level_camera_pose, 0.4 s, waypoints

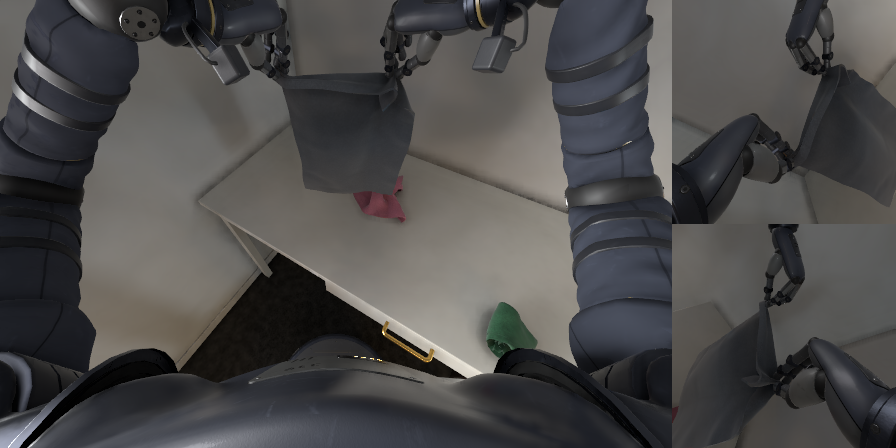R 103 177 434, -8 86 50, -88 -30 38, 0, tips 15 37 124, 23 52 126, 4 52 127, -12 47 121, -27 49 109. L -98 175 432, 5 85 53, -66 42 -62, 1, tips 15 -37 125, 21 -53 126, 4 -53 126, -12 -47 121, -28 -49 109. Base. Head 0 57. Camera 1437, 0 84 54, 100 0 0
R526544359492586550412470538000t500500500i500500500m500500500r500500500l500500500 L475544358505585553434542438001t500500500i500500500m500500500r500500500l500500500 B500500500 E500500

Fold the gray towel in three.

R525544358492587550412471537000t501517494i498488495m501493496l499500500 L475544358505585553434543439000t502480493i499513495m500506497l500499500 B429508363 E502500
